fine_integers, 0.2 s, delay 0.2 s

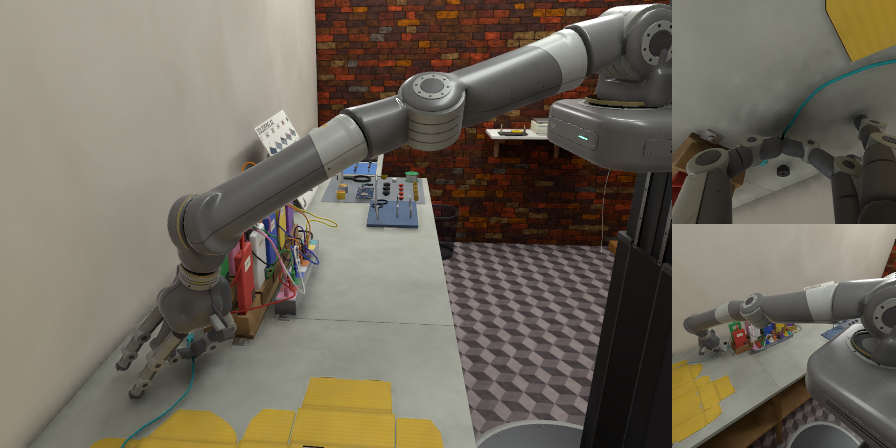R 833 187 823, 25 -23 -94, 79 61 6, 0, tips 0 -13 158, 30 99 175, 0 5 161, -30 99 175. Base. Camera 583 951 1338, 0 -94 -34, -100 1 -1
83274,18655,82334,12481,25158,-1370,0,0,-1304,15812,3034,9894,17464,0,494,16111,-3034,9940,17454,0,0,0

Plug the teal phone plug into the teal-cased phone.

81148,22584,82818,14640,24595,-1094,0,0,-545,15337,3034,9484,17591,0,-811,15295,-3034,9580,17630,6,0,5
